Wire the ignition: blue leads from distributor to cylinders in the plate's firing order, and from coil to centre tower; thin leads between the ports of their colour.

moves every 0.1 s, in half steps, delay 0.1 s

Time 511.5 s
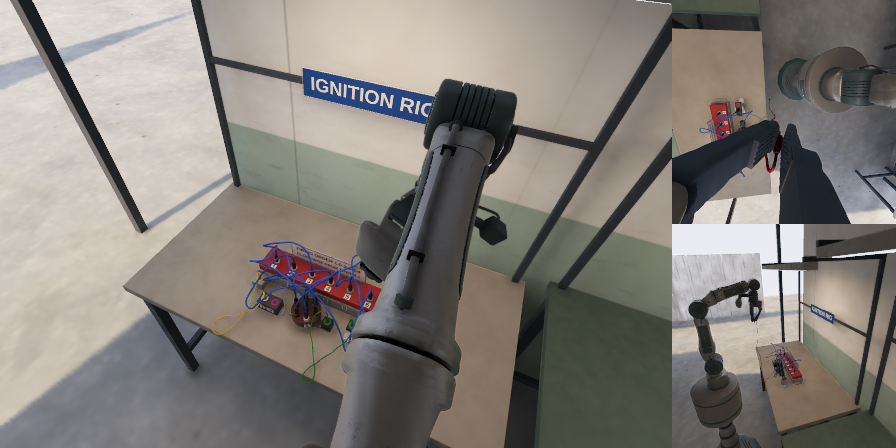C546 R529613329492599491432488427008e501579252

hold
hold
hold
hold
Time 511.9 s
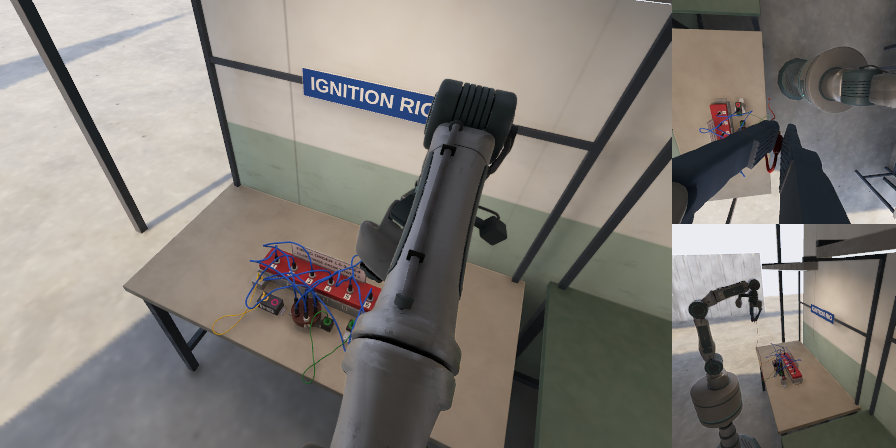C546 R529613329492599491432488427008e501579252

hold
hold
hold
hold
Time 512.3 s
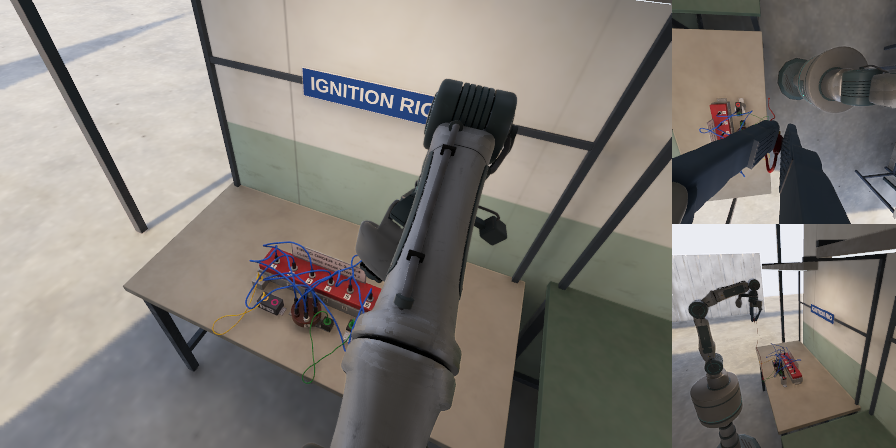C546 R529613329492599491432488427008e501579252

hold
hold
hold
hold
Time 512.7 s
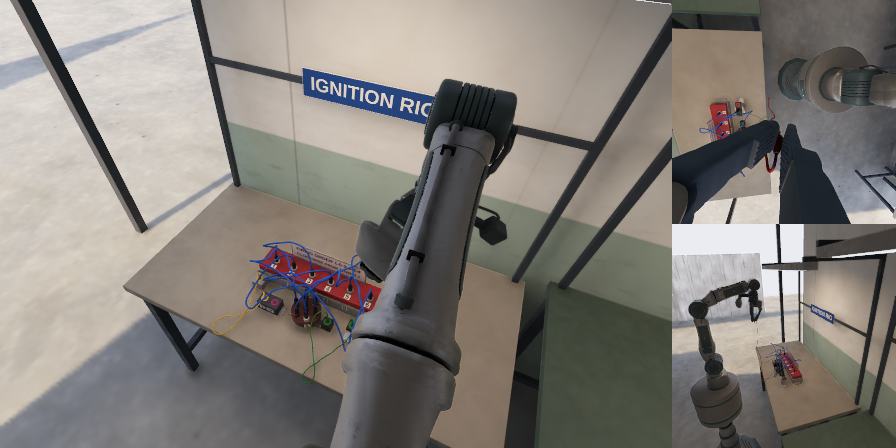C546 R529613329492599491432488427008e501579252

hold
R525504506508500497500
R551508515513500494500
R580514524521498490500
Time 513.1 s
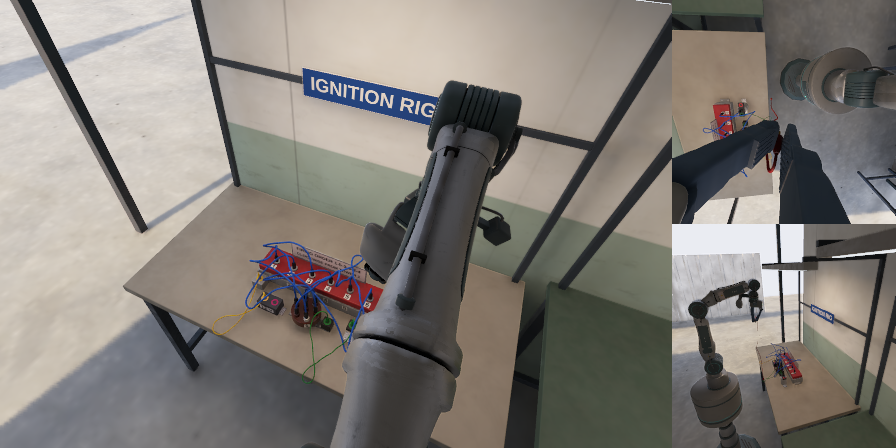C546 R532614331493600494432491427008e501579252

R595518530522494488500
R603520532520492488500
R605520532514494489500
R607520532507494493500
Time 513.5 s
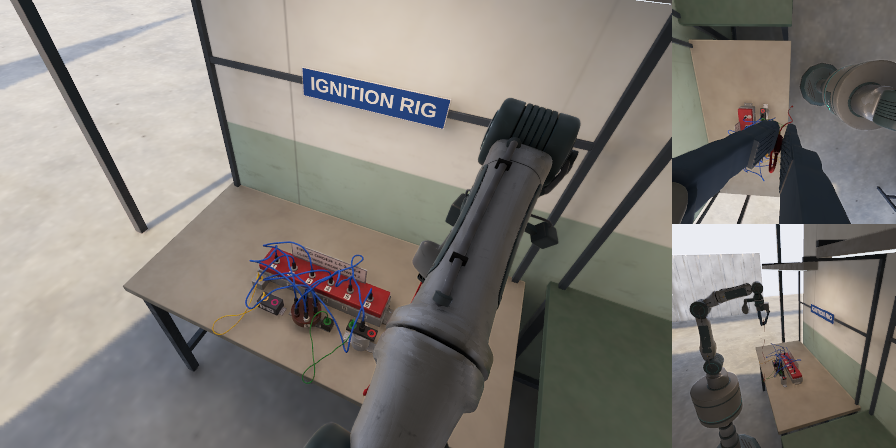C546 R551618337499600508435505424008e503579255

R605520532501492496500
R605520532500492498500
R605522530502492498500
R605522528502492498500
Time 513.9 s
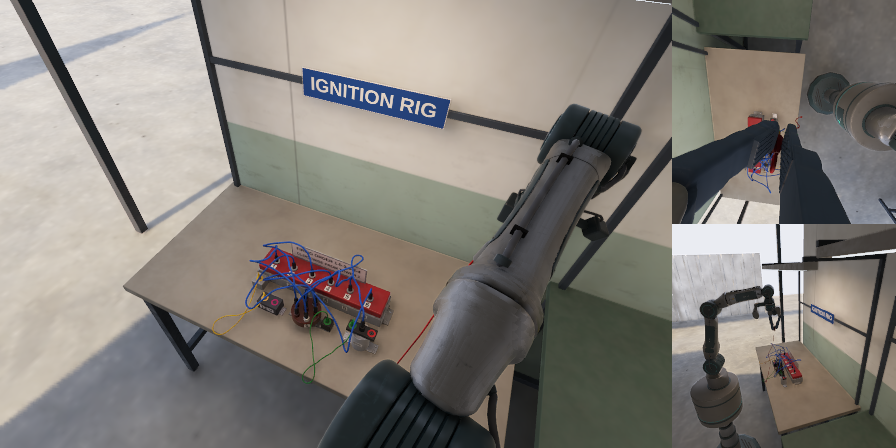C546 R573622344500600509439507421008e512580267

R603522528500492498500
R599532529500494498500
R594544528500492500500
R583560524500492500500
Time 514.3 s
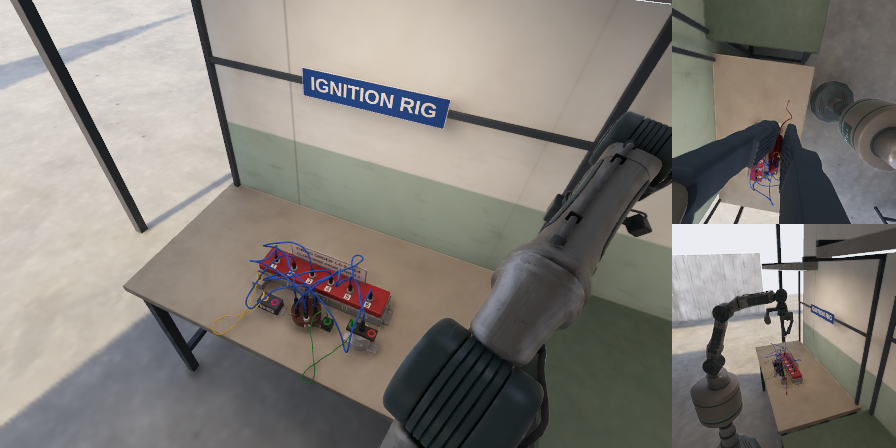C546 R595629351500600509444507418008e527585279

R570574518498492502500
R543590511495492507500
R515600503494492509500
R487606496494492509500
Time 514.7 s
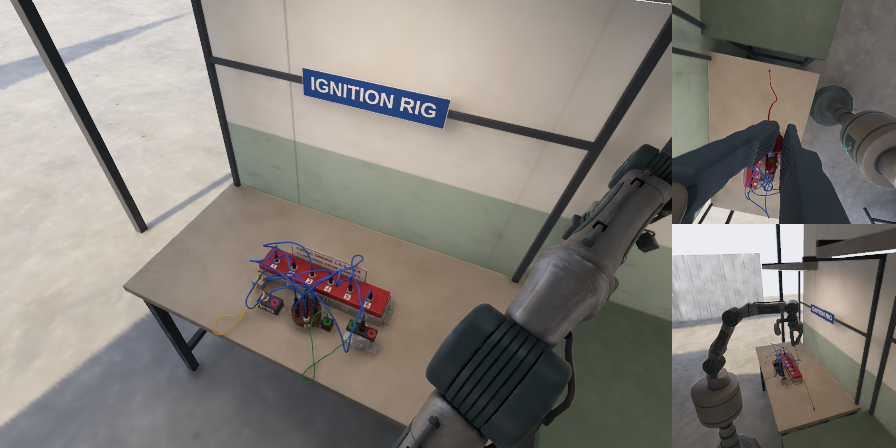C546 R608646355495600506449503414008e540592288

R466602492496492509500
R445594490494494511500
R431586488494494511500
R423584489494492511500
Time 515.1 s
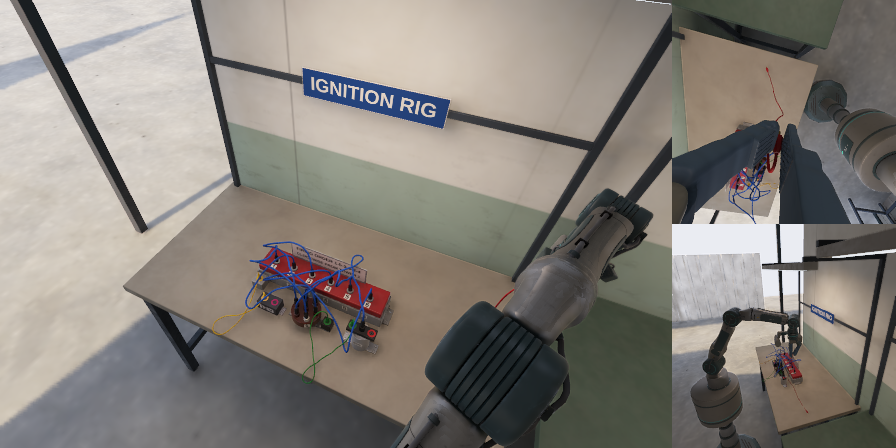C546 R601667353487599501453495412008e540593289

R421582490494492513500
R423582489496492511500
R423582489497492509500
R423580489501492506500
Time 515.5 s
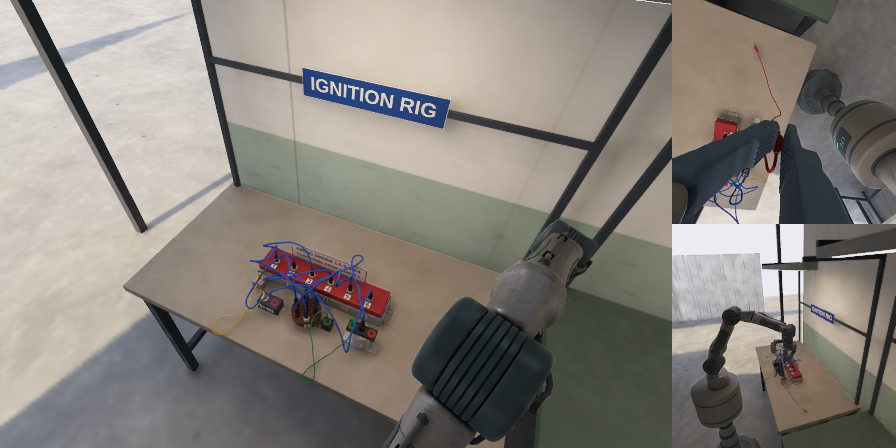C546 R585685352480598497459488409008e536591289

R423580491503494504500
R423580491503494504500
R423582491503492504500
R423582491503492504500
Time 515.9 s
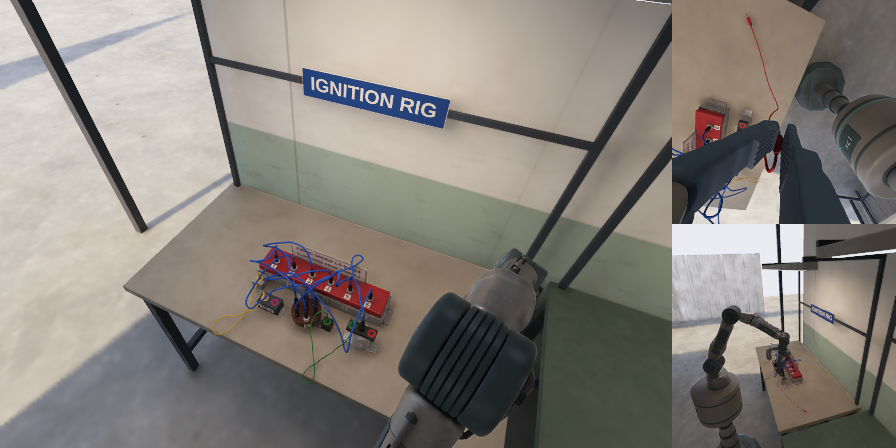C546 R570703350477597497464488407008e533590290

R426582493503492504500
R425582501503494504500
R429582515503494504500
R435580532503492504500
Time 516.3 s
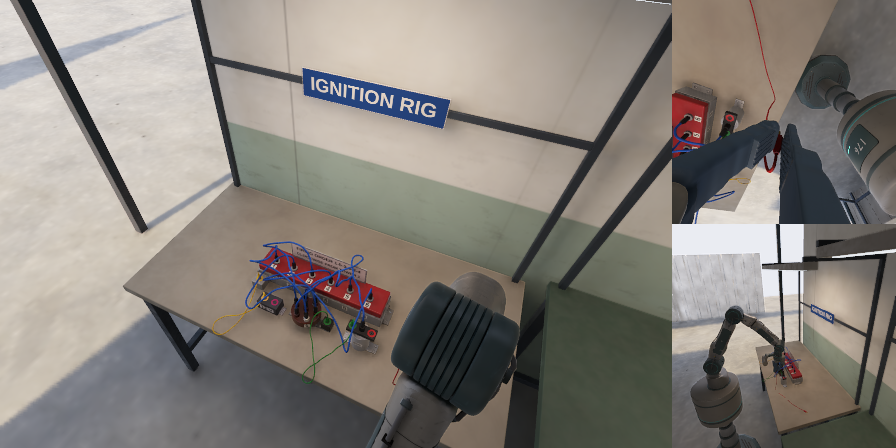C546 R555720350475597497469489405008e531592295

R439578547503492506500
R443576557503492506500
R446576559505494503500
R446574559505494503500
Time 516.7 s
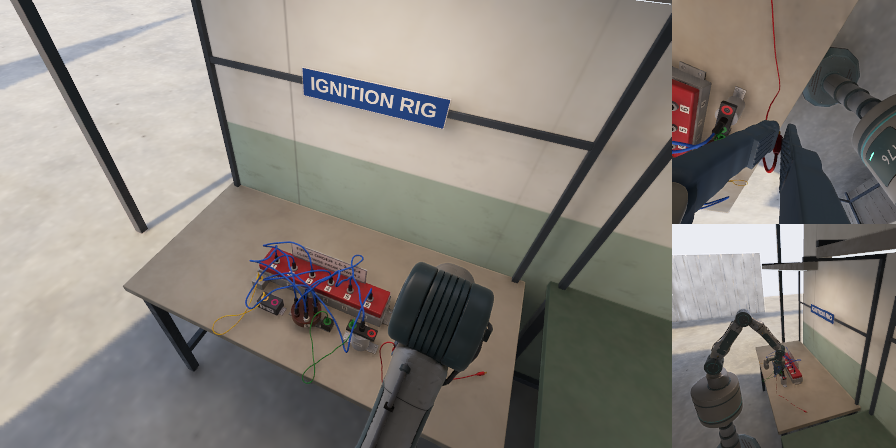C546 R543737361472596496476489404008e532600309

R448574560505494503500
R456570571505492503500
R467564579505494503500
R486548578505496503500
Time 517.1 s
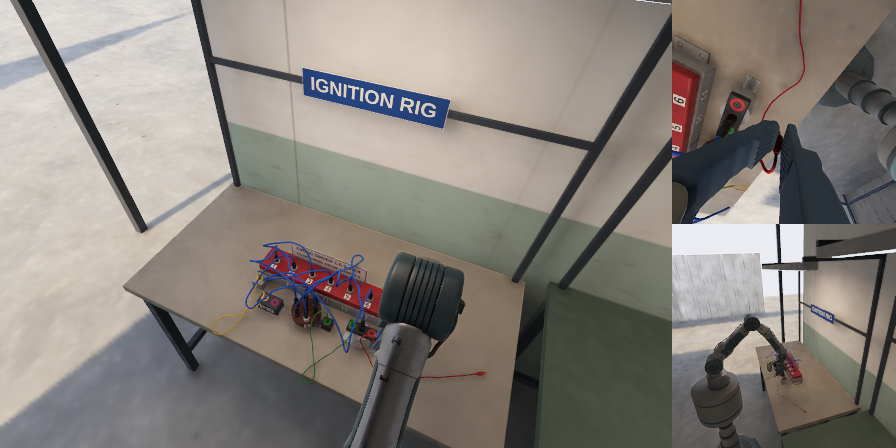C546 R533753374470595496481490402008e531612324

R501532573
R509520561
R507516550
R503508528
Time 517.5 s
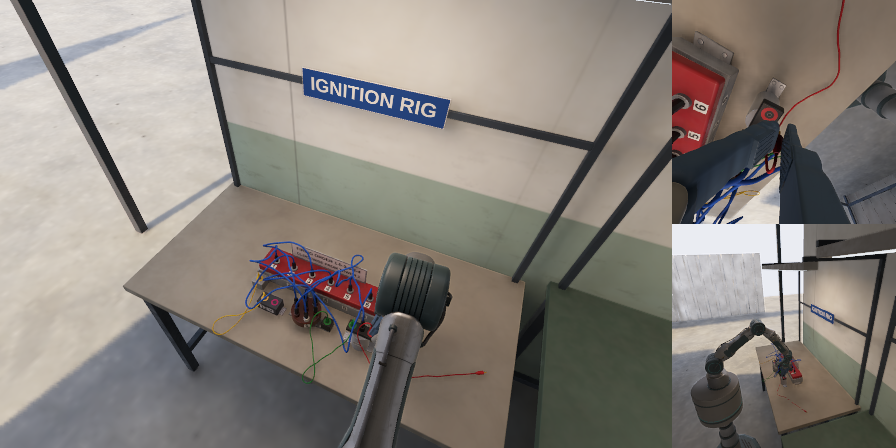C546 R533760389469595497482491402008e532624334

hold
hold
hold
hold
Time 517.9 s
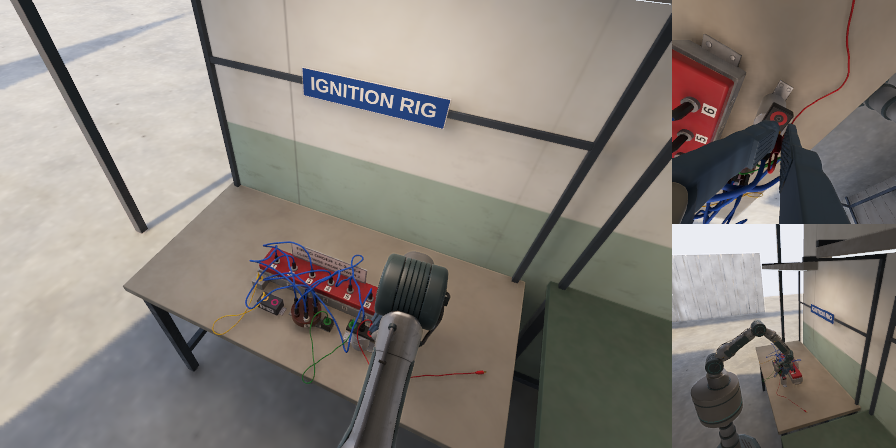C546 R533761391469595497482492402008e532627335

hold
hold
hold
hold
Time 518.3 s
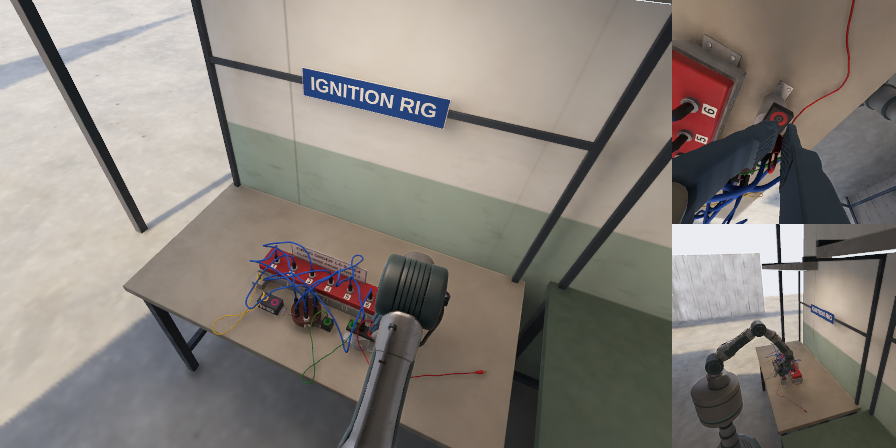C546 R533761391469595497482491402008e532627335

hold
hold
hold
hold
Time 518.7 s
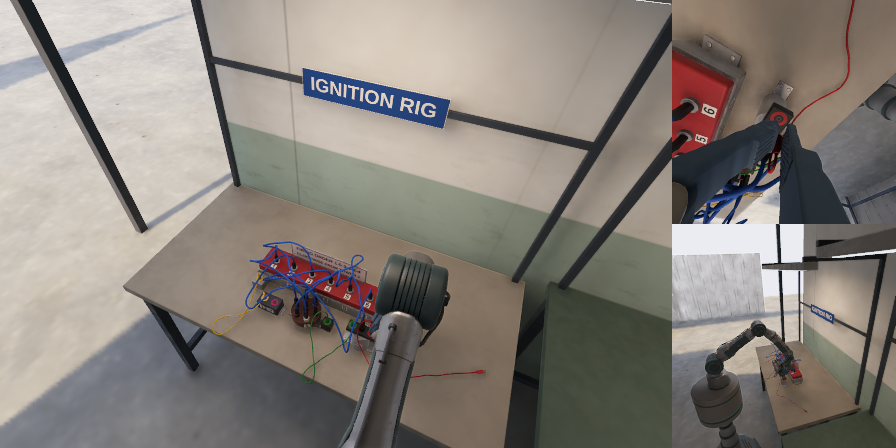C546 R533761391469595497482491402008e532627335

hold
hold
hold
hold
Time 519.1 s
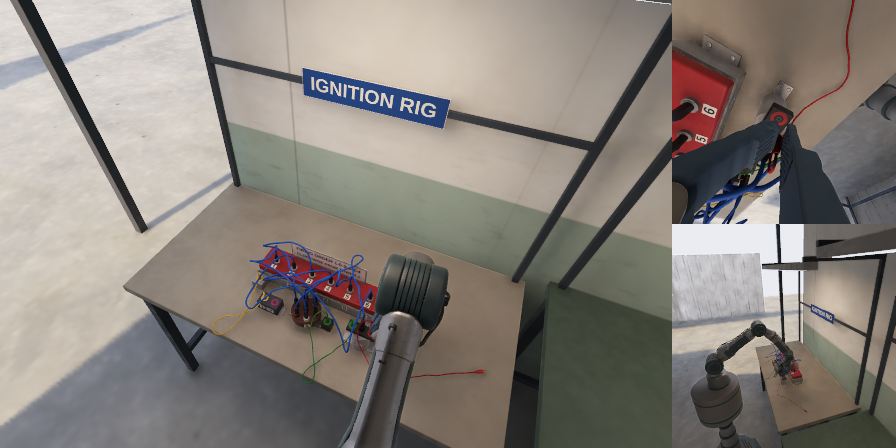C546 R533761391469595497482491402008e532627335

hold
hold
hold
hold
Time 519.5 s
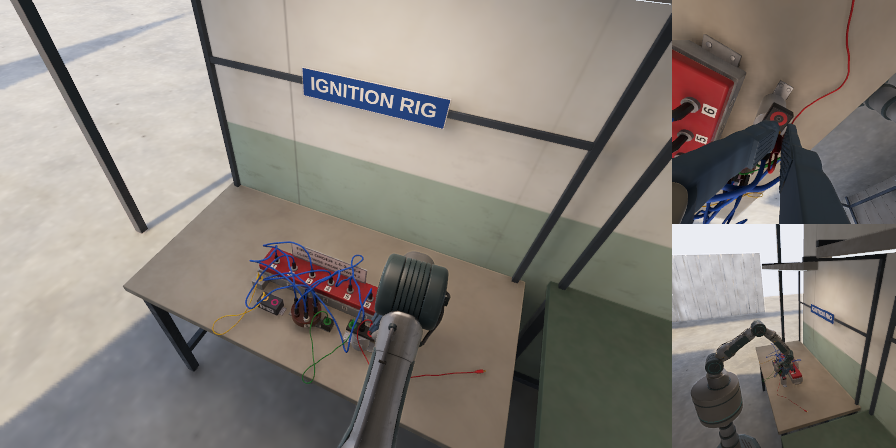C546 R533761391469595497482491402008e532627335

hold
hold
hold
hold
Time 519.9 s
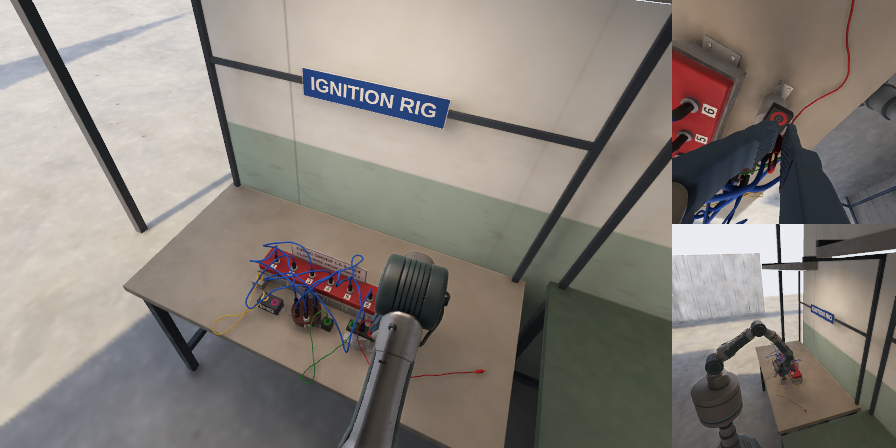C546 R533761391469595497482491402008e532627335

R502516500505500503500
R506532501509500506500
R506532499509500506500
R502518498
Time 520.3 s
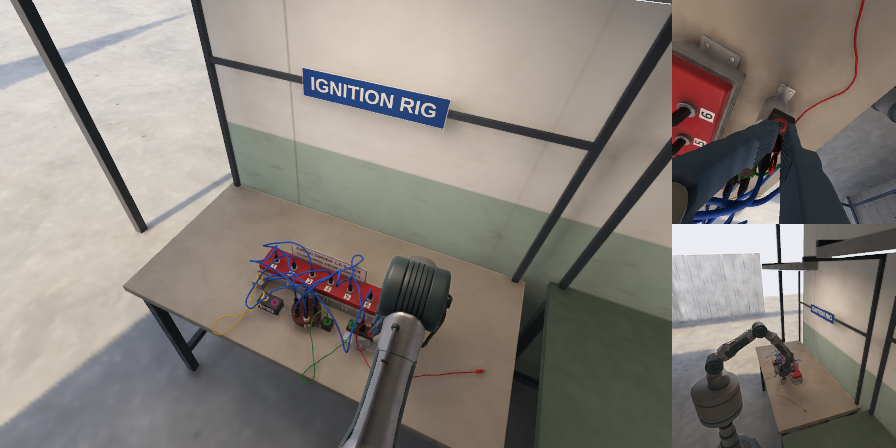C546 R534766392466594501482495402008e534630336

R497508496
R496506499
R498504498
R497502496
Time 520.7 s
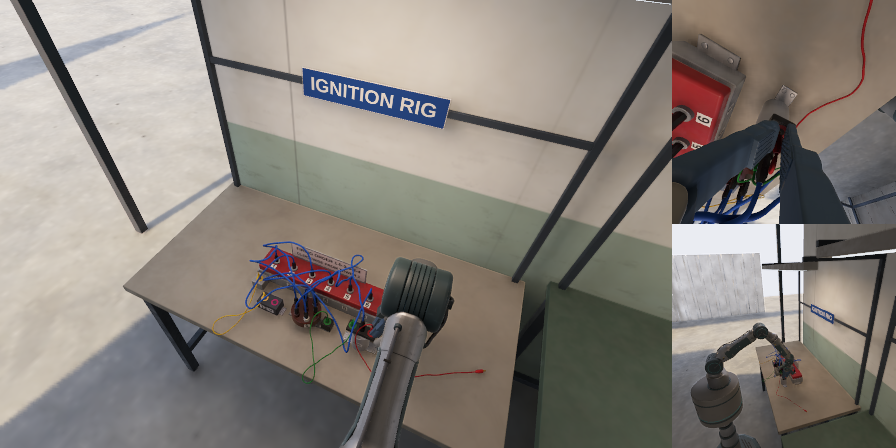C546 R534768392466594502482496402008e535631337

R500502498
hold
R498502498
R496504499
hold
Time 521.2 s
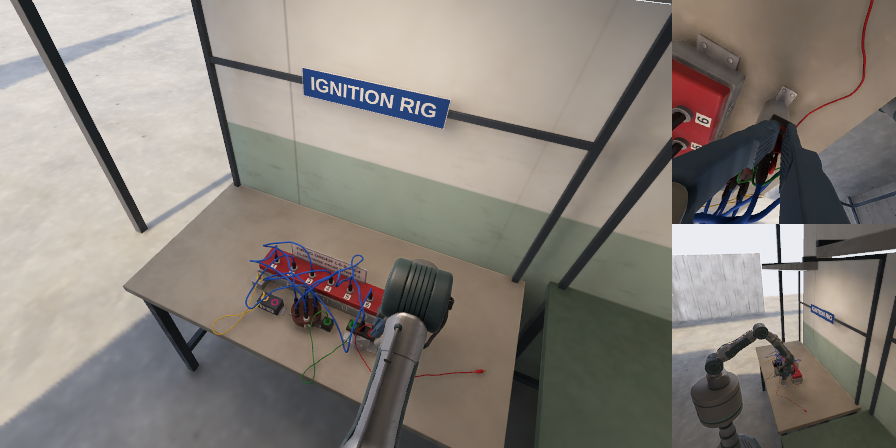C546 R534768391465594502482496402008e535632337

R498502498
hold
hold
R502504498498500486500
R504506497495500472500
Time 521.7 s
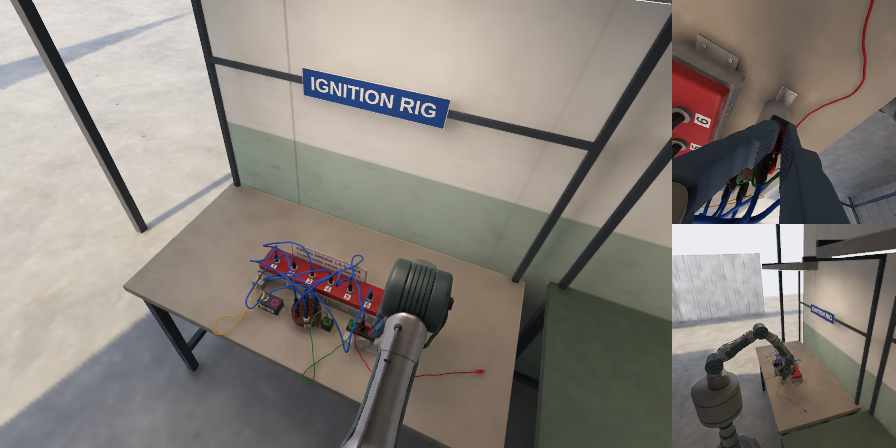C546 R534769391466594502482496402008e535632337

R504506497494500467500
R504506497494498467500
R504508497494498467500
R504510497494500469500
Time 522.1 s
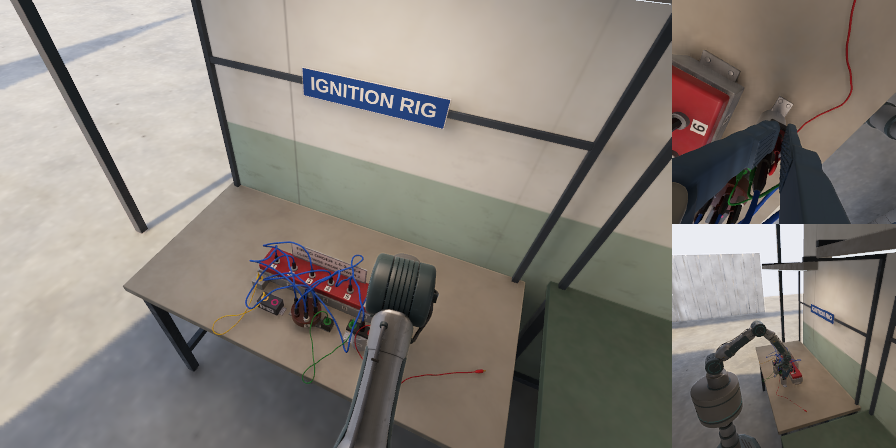C546 R535769391487599498482495402007e528629338

R500518498496500478500
R500528498
R500530498
R500530498
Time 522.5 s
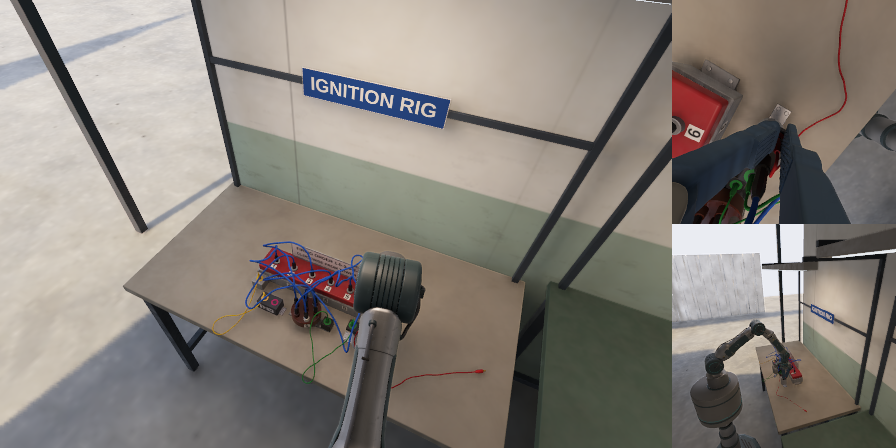C546 R536770391498600496482496402007e523629339

hold
hold
R500522498
R500512498
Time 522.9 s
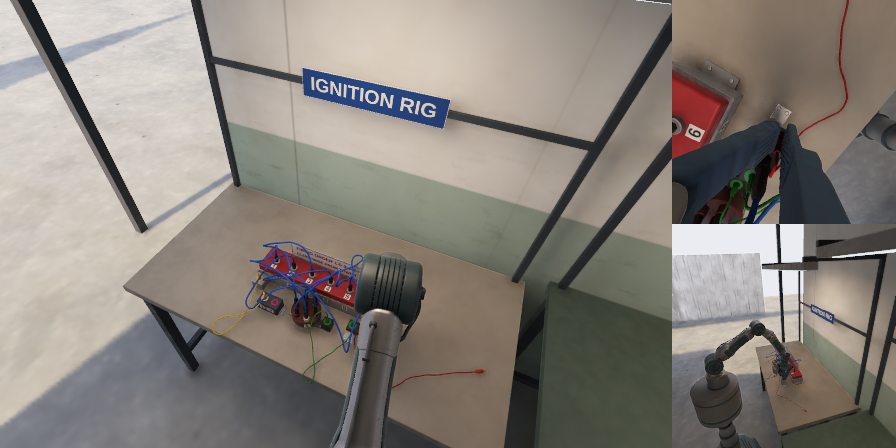C546 R536770391498600496482496402007e523630340

R500504498
R500496498
R499494496
hold
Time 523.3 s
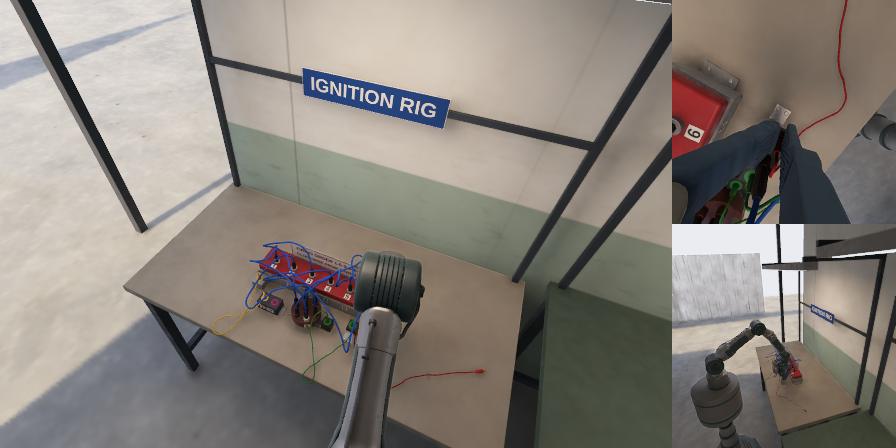C546 R536770391499600495482495402007e523629339

hold
R500496498
R500498498500500500510
R500498498500500500509
hold
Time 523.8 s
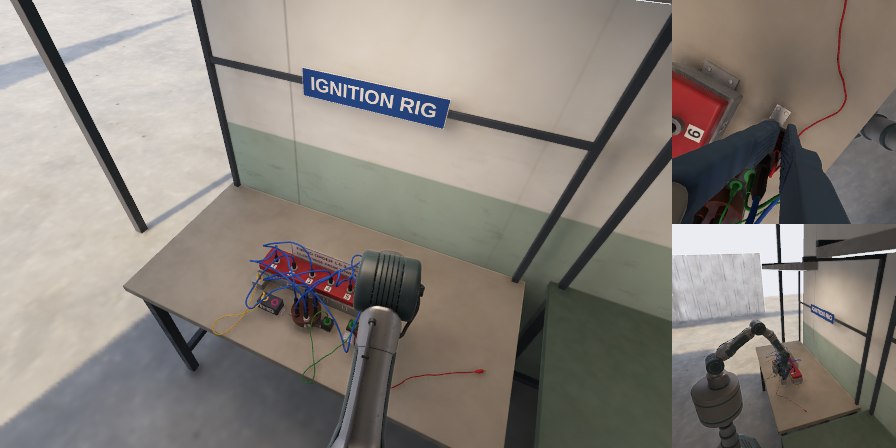C546 R536770391499600495482495402007e523629339

hold
hold
R500490498
R499480496
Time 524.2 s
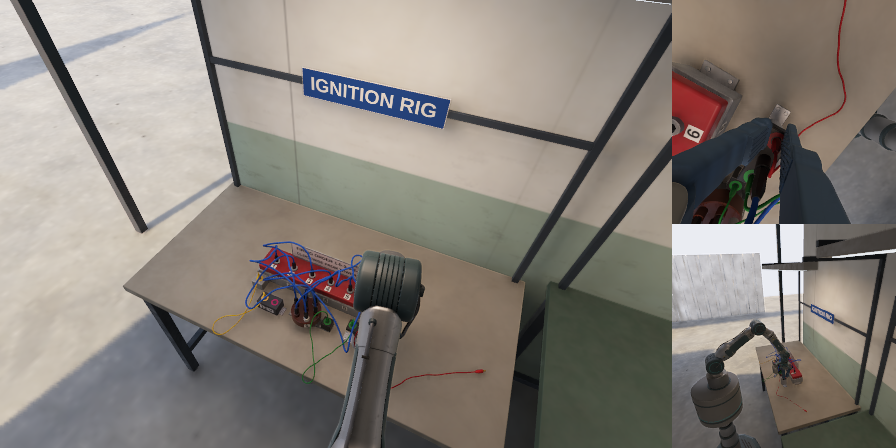C546 R536770391499600495482495402016e523629339

R503466495
R509460492
R527456481
R549460467500500498500
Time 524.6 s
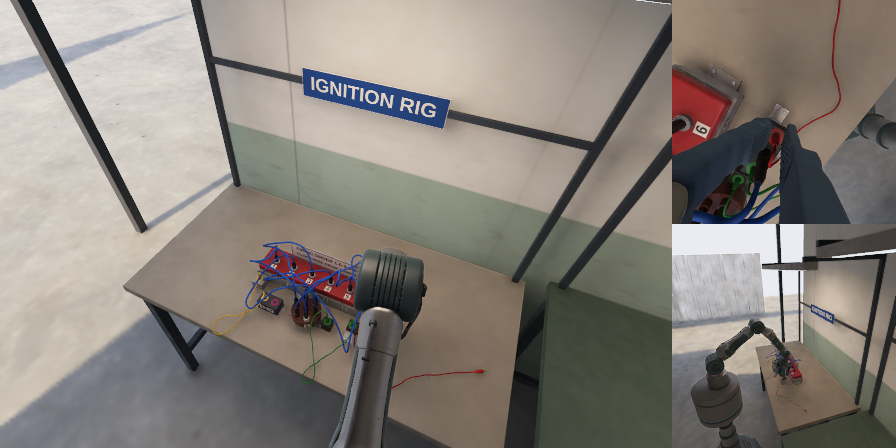C546 R537764391499600496482496402016e523624336

R570466461500498488500
R580476461498494476500
R583488467496490468500
R587500474497490462500
